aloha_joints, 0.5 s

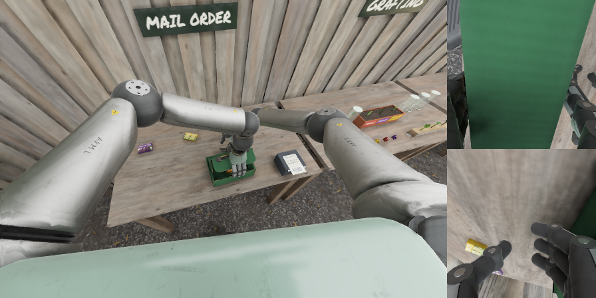R joints 73 21 -111 55 -32 23 -65, 656 -64 57, 10 55 -83, -94 -23 -27, 28, tips 0 -22 145, 23 21 146, 0 24 147, -23 20 147. L joints 90 -10 -114 83 -70 -8 17, 486 -95 147, 20 5 -98, 95 23 20, 122, tips 0 69 145, 23 -66 147, 0 -70 147, -23 -70 147. Torso joints 910. Base. Head -6 55. Camera 129 -9 776, 57 -6 -82, -10 -99 0
[1.576, -0.167, -1.982, 1.452, -1.222, -0.148, 0.299, 0.96, 0.000, 0.069, 0.145, 0.023, -0.066, 0.147, 0.000, -0.070, 0.147, -0.023, -0.070, 0.147, 1.273, 0.360, -1.931, 0.960, -0.563, 0.401, -1.130, 0.22, 0.000, -0.022, 0.145, 0.023, 0.021, 0.146, 0.000, 0.024, 0.147, -0.023, 0.020, 0.147, 0.910, 0.000, 0.000, 0.000, -0.104, 0.957]

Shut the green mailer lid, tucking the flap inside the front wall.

[1.760, -0.135, -1.946, 1.519, -1.214, 0.117, 0.321, 0.88, 0.000, 0.055, 0.145, 0.023, -0.046, 0.147, 0.000, -0.071, 0.147, -0.023, -0.071, 0.147, 1.268, 0.361, -1.929, 0.959, -0.557, 0.397, -1.131, 0.19, 0.000, -0.022, 0.145, 0.023, 0.020, 0.146, 0.000, 0.021, 0.147, -0.023, 0.020, 0.146, 0.911, 0.000, 0.000, 0.000, -0.104, 0.957]
